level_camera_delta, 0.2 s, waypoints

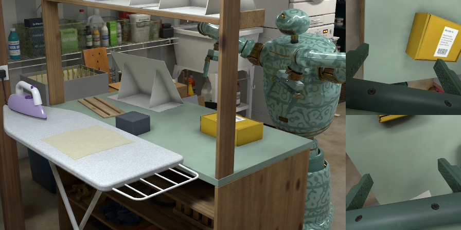R 197 567 2337, -21 97 -15, -77 -26 -59, 110. L 426 581 1953, -36 91 20, -57 -38 73, 110. Base. Camera 1614, 0 31 95, 100 0 0

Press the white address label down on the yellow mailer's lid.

done
